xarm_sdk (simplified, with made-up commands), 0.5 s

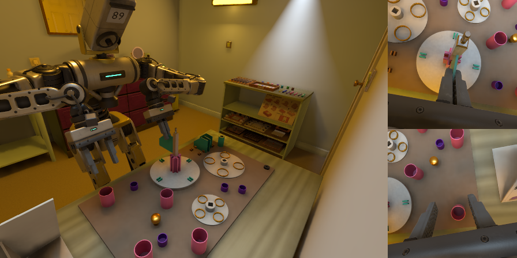R 427 -250 192, 42 1 -91, 2 -100 0, 53. L 413 21 168, 50 -3 -87, -6 -100 0, 2. Base. Camera 883 -454 547, -52 72 -46, 79 61 6
right.set_servo_cartesian([427.4, -249.6, 191.8, -180.0, -25.0, 1.2])
right.set_gripper_position(408)
left.set_servo_cartesian([413.4, 20.7, 167.9, 179.9, -30.0, -3.5])
left.set_gripper_position(19)
base.move(0.0, 0.0, 0.0)

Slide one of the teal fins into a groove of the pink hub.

right.set_servo_cartesian([427.3, -249.6, 191.8, -180.0, -25.0, 1.2])
left.set_servo_cartesian([414.3, 20.8, 134.5, 179.8, -30.0, -3.5])
left.set_gripper_position(3)
